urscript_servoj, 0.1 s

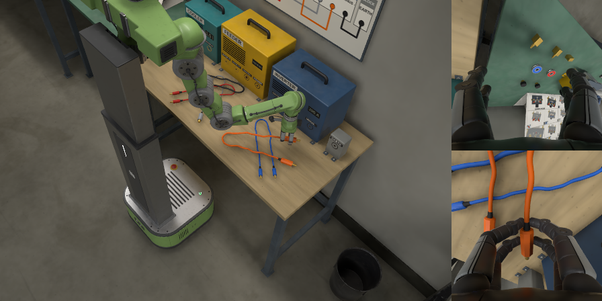R joints 40 14 2 96 122 145 43, 405 -466 889, 1 0 -100, 77 64 0, 2, tips 19 -9 146, 18 10 146, -18 16 145, -18 -16 146. L joints 55 -40 80 67 152 94 33, 339 563 970, 27 39 -88, -47 85 23, 126, tips 18 74 147, 18 -74 147, -18 -74 147, -18 74 147. Torso joints 789. Base. Camera -579 -1094 2337, 41 43 -81, 74 -68 1
servoj([0.6935, 0.2442, 0.0337, 1.6764, 2.1363, 2.5312, 0.7479]) # right
rq_move(250) # right
set_thumb([0.019, -0.009, 0.146]) # right
set_index([0.018, 0.010, 0.146]) # right
set_middle([-0.018, 0.016, 0.145]) # right
set_ring([-0.018, -0.016, 0.146]) # right
servoj([0.9539, -0.7024, 1.3955, 1.1633, 2.6484, 1.6341, 0.5784]) # left
rq_move(0) # left
set_thumb([0.018, 0.074, 0.147]) # left
set_index([0.018, -0.074, 0.147]) # left
set_middle([-0.018, -0.074, 0.147]) # left
set_ring([-0.018, 0.074, 0.147]) # left
set_torso([0.789])
set_base([0.000, 0.000, 0.0000])

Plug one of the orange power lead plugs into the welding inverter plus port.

servoj([0.6498, 0.1980, 0.0860, 1.7018, 2.0777, 2.6049, 0.4952]) # right
rq_move(255) # right
set_thumb([0.018, 0.022, 0.126]) # right
set_index([0.018, -0.032, 0.115]) # right
set_middle([-0.018, -0.027, 0.119]) # right
set_ring([-0.018, 0.026, 0.118]) # right
servoj([0.9547, -0.7025, 1.3956, 1.1634, 2.6493, 1.6342, 0.5776]) # left
